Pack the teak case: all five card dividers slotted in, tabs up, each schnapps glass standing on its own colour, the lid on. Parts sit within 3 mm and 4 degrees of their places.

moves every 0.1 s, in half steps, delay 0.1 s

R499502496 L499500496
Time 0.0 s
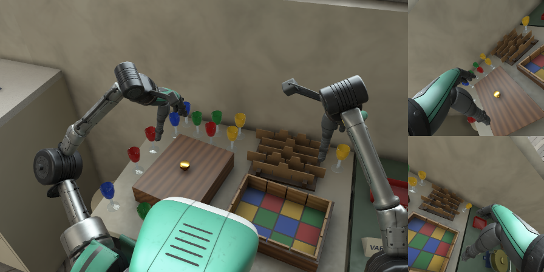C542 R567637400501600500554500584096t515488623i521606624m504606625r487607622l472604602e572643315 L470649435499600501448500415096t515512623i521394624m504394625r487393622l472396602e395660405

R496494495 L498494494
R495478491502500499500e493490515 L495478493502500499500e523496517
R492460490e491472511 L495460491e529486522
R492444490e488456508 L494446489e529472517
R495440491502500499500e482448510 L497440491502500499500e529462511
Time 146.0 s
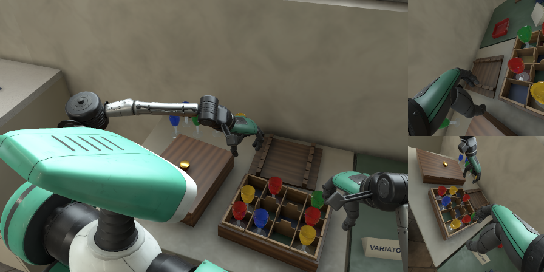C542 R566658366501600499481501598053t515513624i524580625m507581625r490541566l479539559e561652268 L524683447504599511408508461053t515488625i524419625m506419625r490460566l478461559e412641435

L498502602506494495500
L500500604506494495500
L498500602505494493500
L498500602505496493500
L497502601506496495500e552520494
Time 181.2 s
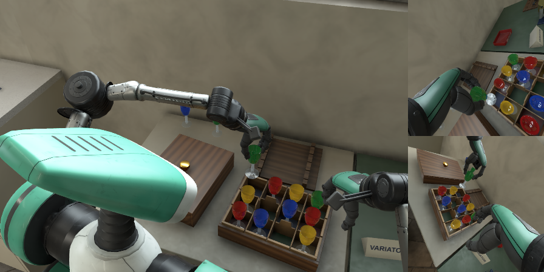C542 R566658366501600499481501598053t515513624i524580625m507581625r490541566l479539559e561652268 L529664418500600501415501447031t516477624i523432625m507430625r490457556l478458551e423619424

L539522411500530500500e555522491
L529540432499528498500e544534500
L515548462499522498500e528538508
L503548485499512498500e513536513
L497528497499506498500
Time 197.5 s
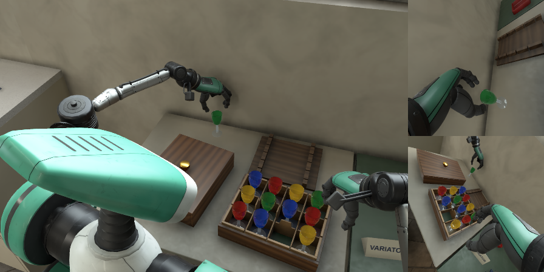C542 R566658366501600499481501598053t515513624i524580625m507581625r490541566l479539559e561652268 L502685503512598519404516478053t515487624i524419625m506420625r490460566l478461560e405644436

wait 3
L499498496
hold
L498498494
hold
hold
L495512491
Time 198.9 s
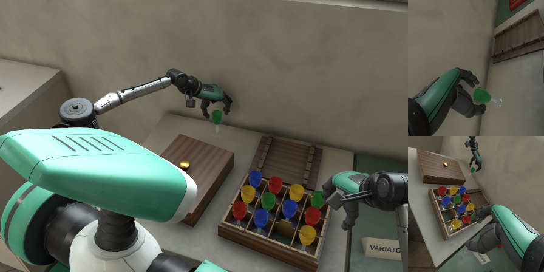C542 R566658366501600499481501598053t515513624i524580625m507581625r490541566l479539559e561652268 L503693502510598518403514478048t515485624i524422625m506422625r490460566l478461560e404647436

L496518495t500495500i500505500m500505500
Lt500496500i500505500m500505500
Lt500496500i500505500m500505500
Lt500496500i500505500m500505500
Lt500496500i500505500m500505500
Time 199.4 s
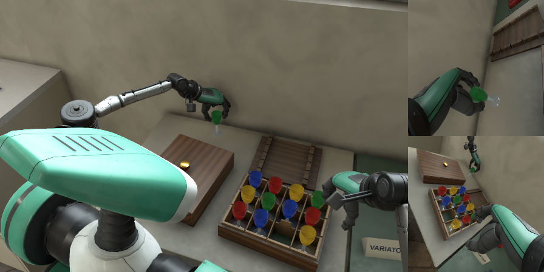C542 R566658366501600499481501598053t515513624i524580625m507581625r490541566l479539559e561652268 L503696502511598518403515478036t515480625i524429625m506428625r490460566l478461560e404649437

Lt499500500i500505500m501500500
Li500505500m500499500
L495498494t500498500i500501500m500501500
L495486494t501492499i499502499m500504499
L498470494t501487498i499503499m500506499r500500497l501500497
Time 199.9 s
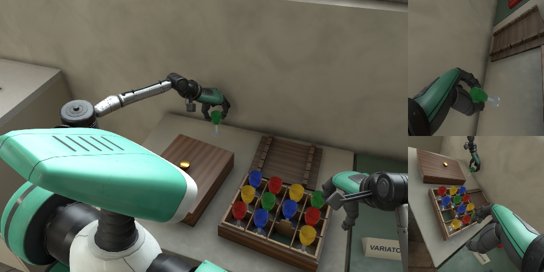C542 R566658366501600499481501598053t515513624i524580625m507581625r490541566l479539559e561652268 L502696502510598518403514478034t515480625i524433626m506429626r490460566l478461560e404648437

L498460494t501490498m500504499
L498464494t501490498i500504499m500505498r500500497e537492498
L496478495i500505499r500500497l501500497
hold
Lt500490498i499505499r500500497
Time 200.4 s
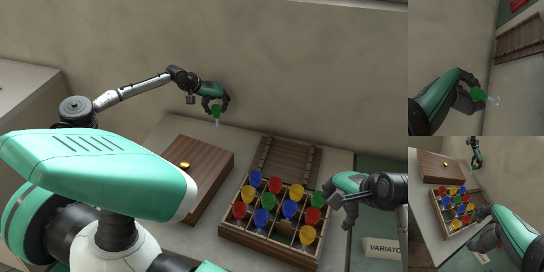C542 R566658366501600499481501598053t515513624i524580625m507581625r490541566l479539559e561652268 L503688502511598518403514478031t516478625i524433625m507430625r490460561l479461555e405645436

Lr500500497l500500498
L496496493t500489498m499505499l500500498
L496476493500502500500r500499497l500500498
L498452491500508500500m500506499l500499498
L502424480500518503500t500488497m500506498
L508410462498528504500r499499499
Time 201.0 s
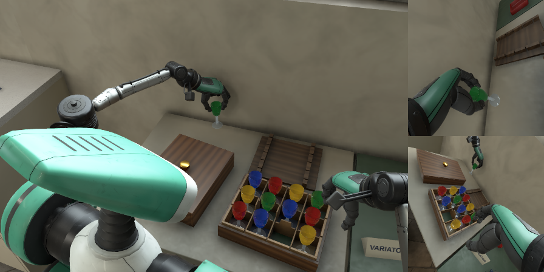C542 R566658366501600499481501598053t515513624i524580625m507581625r490541566l479539559e561652268 L503684502511598518403514480031t516478625i524433625m506430625r490460557l479460552e405643436

L515414439498536504500t500487497i499506498l500499499
L522434417498538504500r500498499e551482489
L528462402498538504500m500507498l500499499e542488491
L532480394497534503500
L534494390497532503500
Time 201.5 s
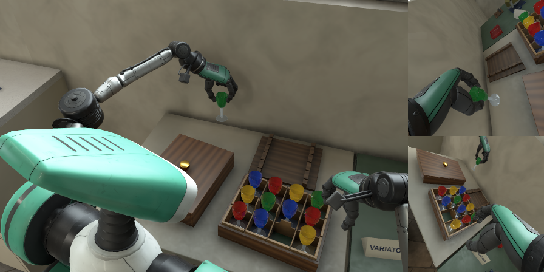C542 R566658366501600499481501598053t515513624i524580625m507581625r490541566l479539559e561652268 L508666486512598513401511509030t515477624i523433625m506430625r490458556l478459551e409637434

L534500390498532501500
L534502390497532500500
L534502390497532500500e540506495
L534500390497532500500
L534500390498532501500
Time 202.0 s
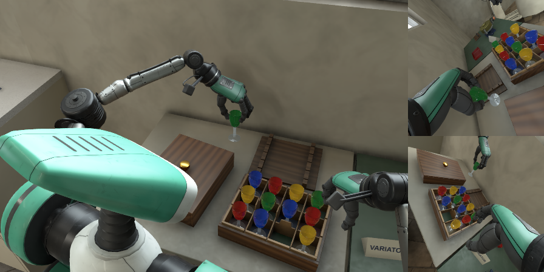C542 R566658366501600499481501598053t515513624i524580625m507581625r490541566l479539559e561652268 L517665459514599508408510537030t515477624i523433625m506431625r490457556l478458551e411637434

L532502388498532501500
L534502390499532498500
L534502390499530498500e558508489
L534502390499530498500e561508486
L534500390499532498500e569508483
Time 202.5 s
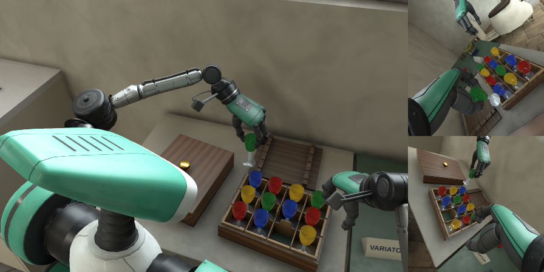C542 R566658366501600499481501598053t515513624i524580625m507581625r490541566l479539559e561652268 L527665432516599503421511561030t515477624i523433625m506431625r490457556l478458551e419637433

L534500390499532498500e572512480
L534498390499532498500e575512475
L534500390499532496500e575514472
L534502390499532496500e574514468
L532506394499530496500e575518465
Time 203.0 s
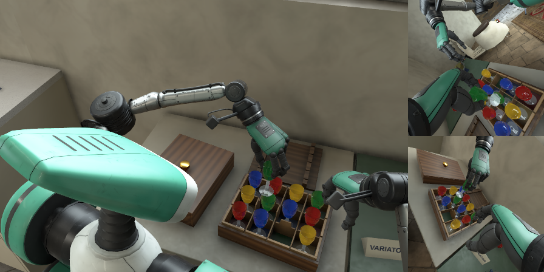C542 R566658366501600499481501598053t515513624i524580625m507581625r490541566l479539559e561652268 L536665404517598498442512580030t515477624i523433625m506431625r490457556l478458551e433637428

L528522408500532497500e569528464
L522538425499532496500e561536468
L510550456499524496500
L502546483500514497500
L496530498
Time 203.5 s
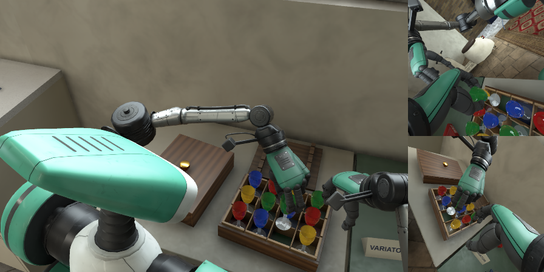C542 R566658366501600499481501598053t515513624i524580625m507581625r490541566l479539559e561652268 L543672383519598492465514593030t515477624i523433625m506431625r490457556l478458551e446641422

L497514500
hold
L497502497500500500500
hold
hold
hold
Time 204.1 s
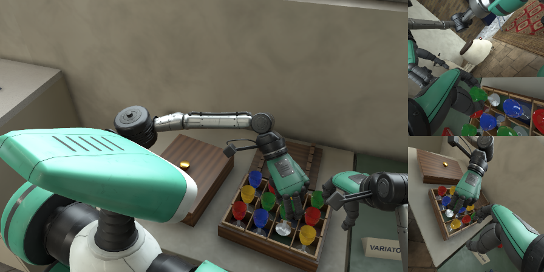C542 R566658366501600499481501598053t515513624i524580625m507581625r490541566l479539559e561652268 L543676383519598492468514594030t515477624i523433625m506431625r490457556l478458551e447644422

hold
L496500498
L494500499
hold
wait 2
L495522494505500496500
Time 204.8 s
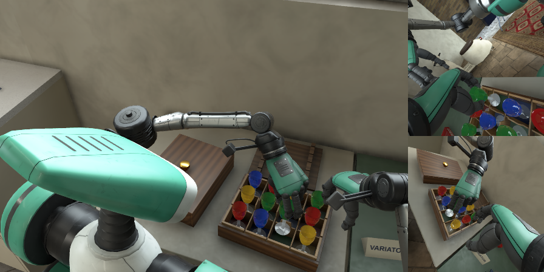C542 R566658366501600499481501598053t515513624i524580625m507581625r490541566l479539559e561652268 L543676384519598492468514594030t515477624i523433625m506431625r490457556l478458551e446644422

L494544492509500492500
L495568494e499534506
L496576498e504540502
L496566498
L497542497
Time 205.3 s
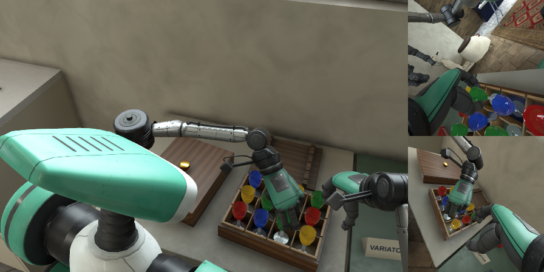C542 R566658366501600499481501598053t515513624i524580625m507581625r490541566l479539559e561652268 L543689383522598496468511594030t515477624i523433625m506431625r490457556l478458551e444648424

L497522497
L497512497
hold
L497504497
hold
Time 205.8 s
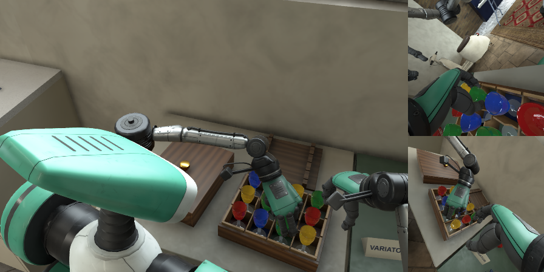C542 R566658366501600499481501598053t515513624i524580625m507581625r490541566l479539559e561652268 L543694383522597496468511594030t515477624i523433625m506431625r490457556l478458551e444652424

hold
Lt500493499i500503500m500504499
Lt501500500i500500501m500501500
L499502498502502499500t500501500i500499500m500499500
Lt500502500i500498500m500498500
L496502498500500500500t500502500i500498499m500498500
L496498498t500499500i500500499m500501500
L496478498t500504500i500494500m500495500r500500501l500500501
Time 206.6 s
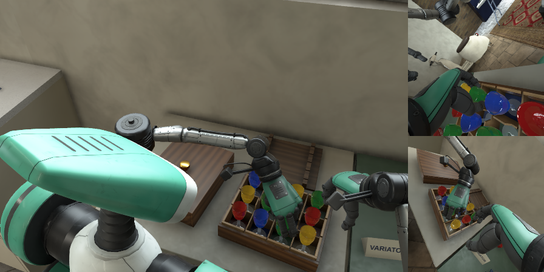C542 R566658366501600499481501598053t515513624i524580625m507581625r490541566l479539559e561652268 L543694383522597496469511594035t515480624i524431625m506428625r490457556l478458551e444652424

L494454502501498502500t500504500i500493501m500494500r500500503l500501503
L476436517501496504500i500493501r500501504l501503504e493474504
L455434537501494507500i500496500m500498500r500502507l501502505e473470514
L433454555501494507500r499501504l500501503e452484527
L421478567501496507500r499499504l500500502e440504531
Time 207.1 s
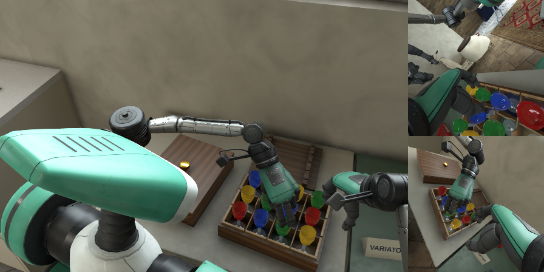C542 R566658366501600499481501598053t515513624i524580625m507581625r490541566l479539559e561652268 L538683387520598497466510594045t515483624i524424626m506423626r490459560l479461555e441646426

L413496574499496508500r500500502l500500502e433512532
L413502574499494508500r500500502e432512527
L413504574502494509500e432512522
L413502574502496509500r500501501l501500502e436512516
L413502574502496509500r500501501e440512513
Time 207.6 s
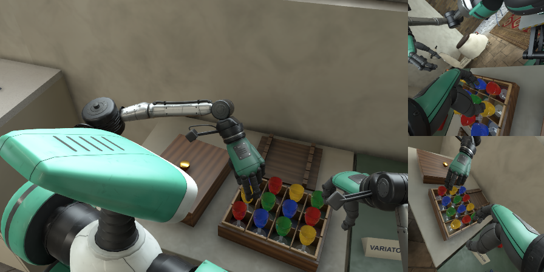C542 R566658366501600499481501598053t515513624i524580625m507581625r490541566l479539559e561652268 L517680406514599498461507592046t515484624i524423625m506423626r490459565l478461558e420645434

L413502574500496510500e442514508
L413502574502496509500r500500501e447510505
L413502574502496509500e450510502
L413502574502494509500e456508500
L415504573499494508500e463510499
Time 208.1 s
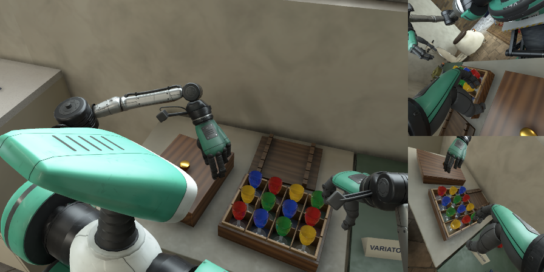C542 R566658366501600499481501598053t515513624i524580625m507581625r490541566l479539559e561652268 L495680425508600500457503590046t515484624i524423625m506423626r490460566l479461559e401646436

L418510570501494507500e470508498
L427522562502496509500e477512498
L451532541
L476538517501498504500
L494530502
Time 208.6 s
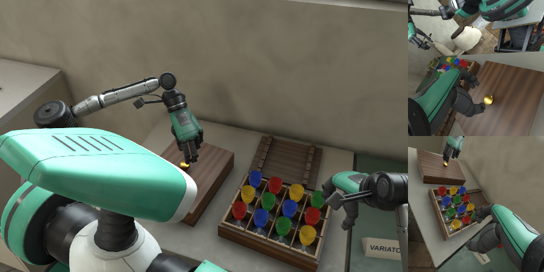C542 R566658366501600499481501598053t515513624i524580625m507581625r490541566l479539559e561652268 L477683441502600500453501588046t515484624i524423625m506423626r490460566l479461560e388648435

hold
L500504497501500502500
hold
L497500497
hold
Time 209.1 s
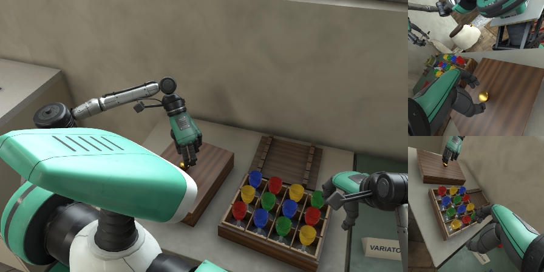C542 R566658366501600499481501598053t515513624i524580625m507581625r490541566l479539559e561652268 L476687442500600501453499588046t515484624i524423625m506423626r490460566l479461560e388649435

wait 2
L499514498
L497528500
L497540500
L497540500t500497500i500503500m500503500
L497538497i500501500m500502500
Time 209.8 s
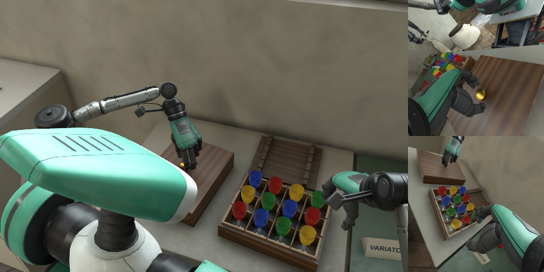C542 R566658366501600499481501598053t515513624i524580625m507581625r490541566l479539559e561652268 L476693442500600501453499588046t515484624i524423625m506423626r490460566l479461560e388651435

L497530497t500490499i500504500m500505499r500500498l500500499
L497520497t500499500i500501500m500501500r500501500l500500501
Lt500493499i500504500m500504499r500500499l500500499
Lt500494499i500505499m500504499r500500497l500500497
Lt500492499m500505499l501500497
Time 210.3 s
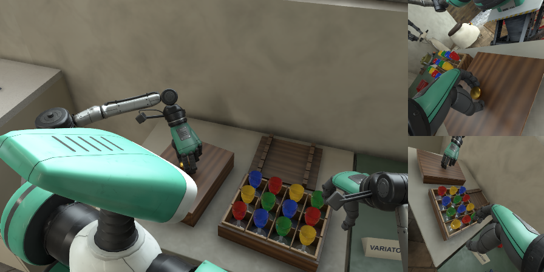C542 R566658366501600499481501598053t515513624i524580625m507581625r490541566l479539559e561652268 L476697442500600501453499588033t515475624i524427625m506429625r490460565l479461558e388653435

Lt501487497i499509498m500507498r500500497l501500497
L497500497t501485496i499509499m500508498r500500497l501499498
L499480496t501485496i499508499m500508498l501500498e525490505
L501456494500498500500i499507499r500500497l500500498
L502426496502484499500t501486496i499508498m499509498r500499497l500500498
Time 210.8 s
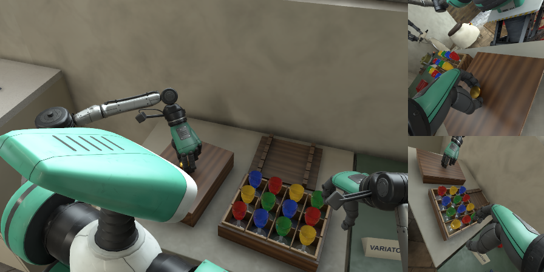C542 R566658366501600499481501598053t515513624i524580625m507581625r490541566l479539559e561652268 L476696443500600501453499588022t516470623i523433625m507433624r490460561l479461555e387653435

L499408496500472500500t501485496l500500498
L499402493499462498500i499508498m499509497r500499498l500499498
L504404492499460498500t502484495m500509497r500499498e502464496
L514416486500460500500
L523424481500460500500
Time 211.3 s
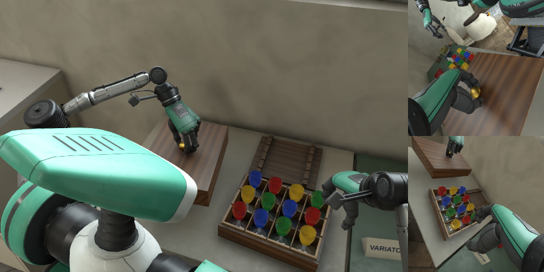C542 R566658366501600499481501598053t515513624i524580625m507581625r490541566l479539559e561652268 L477674442500600501431500572021t516470623i523434625m506434625r490459557l479460552e384645433

L535440474500460500500i499509498m500509497r499499499l500499499
L544450469500458500500
L555464460500458500500
L563474454500460497500e545472504
R499500496 L573484448500460497500e554470502
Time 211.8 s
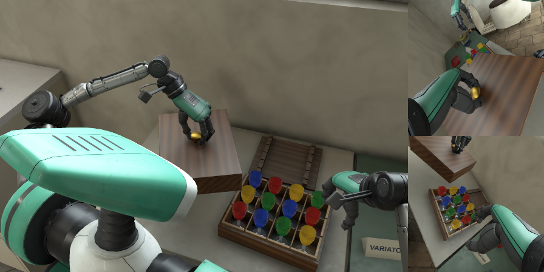C542 R566658366501600499481501598053t515513624i524580625m507581625r490541566l479539559e561652268 L488661435500600501410499543021t516470623i523434625m506434625r490458556l478459551e386638433

L579492445500458500500e562466501
L584498444500458500500e574466499
L585498443502460499500e580462494
L584496442500460497500e586462489
L584498442500458497500e593460481
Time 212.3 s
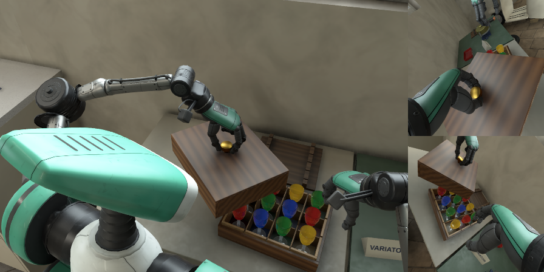C542 R566658366501600499481501598053t515513624i524580625m507581625r490541566l479539559e561652268 L509660422500600501400500509021t516470623i523434625m506434625r490458556l478459551e399627431

L584498444500458500500e599462473
L584498444500458500500e603464465
L584498444502458499500e605466455
L584498444500458497500e606474449
L576504448500460497500e602482445
